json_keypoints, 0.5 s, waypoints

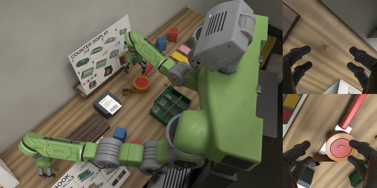R 448 -363 136, -1 0 -100, -96 -27 1, 76, tips 18 -46 147, 18 46 147, -18 46 147, -18 -46 147. L 639 301 135, -1 2 -100, -25 97 2, 75, tips 18 46 146, 18 -46 146, -18 -45 146, -18 46 147. Base. Camera 126 497 1272, 17 -52 -84, -95 -30 -1
{"right": {"points": [449.6, -362.7, 255.9, 494.1, -349.9, 135.3, 401.8, -375.3, 136.5], "thumb": [18.4, -46.0, 147.0], "index": [18.4, 45.7, 146.7], "middle": [-18.4, 45.7, 146.9], "ring": [-18.4, -45.7, 146.6]}, "left": {"points": [640.3, 298.5, 254.5, 627.6, 347.4, 135.7, 651.2, 254.9, 133.4], "thumb": [18.4, 45.9, 146.4], "index": [18.4, -45.6, 146.4], "middle": [-18.4, -45.4, 146.2], "ring": [-18.4, 45.6, 146.6]}, "base": [0.0, 0.0, 0.000]}

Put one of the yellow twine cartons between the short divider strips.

{"right": {"points": [423.1, -467.0, 252.3, 470.7, -481.7, 133.1, 378.1, -456.4, 131.6], "thumb": [18.4, -46.3, 147.0], "index": [18.4, 46.0, 146.7], "middle": [-18.4, 46.1, 146.9], "ring": [-18.4, -46.0, 146.7]}, "left": {"points": [639.4, 297.7, 255.4, 626.8, 346.9, 136.6, 650.4, 254.1, 134.3], "thumb": [18.4, 46.1, 146.4], "index": [18.4, -45.9, 146.4], "middle": [-18.4, -45.7, 146.2], "ring": [-18.4, 46.0, 146.7]}, "base": [0.1, 0.1, 0.000]}
